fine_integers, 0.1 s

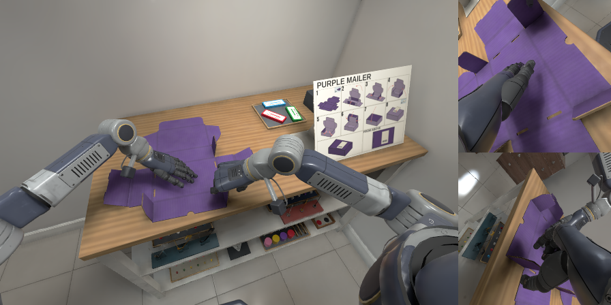R 430 -85 68, 34 0 -94, 8 100 3, 36, tips 15 12 124, 15 82 126, 6 44 74, -10 40 66, -22 39 60. L 537 117 14, 1 27 -96, -4 96 27, 32, tips 55 -104 74, 27 -143 97, 5 -158 95, -18 -145 97, -40 -122 86. Base. Head -13 46. Camera 109 -17 572, 68 -15 -72, -22 -98 0
43043,-8480,6828,1262,27898,213,3607,1515,1155,12448,1489,8172,12571,620,4351,7393,-986,4024,6593,-2157,3893,5960,53716,11658,1409,-580,31012,4285,3207,5531,-10381,7424,2666,-14331,9662,544,-15845,9512,-1760,-14503,9709,-4039,-12237,8556,0,0,0,-2237,8052

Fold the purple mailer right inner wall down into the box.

43101,-8489,6271,1260,27913,227,3104,1511,1648,12447,1489,7720,12572,621,4353,7404,-1070,4015,6602,-2137,3901,5962,53577,11838,486,-546,30993,5477,1718,5599,-10414,7447,2641,-14338,9669,293,-14658,10947,-1761,-14408,9804,-4036,-12249,8544,-3,6,5,-2233,8051
